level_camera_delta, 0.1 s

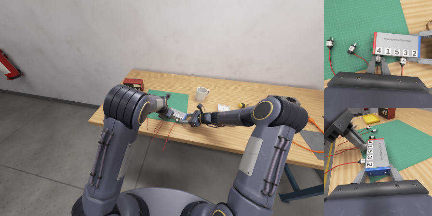R 145 617 519, -72 53 45, 53 0 85, 61. L 34 606 528, 22 90 38, 86 1 -52, 14. Camera 636, 0 71 71, 100 0 0

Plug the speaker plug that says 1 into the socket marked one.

R502500502501503499490 L495500492500500500486
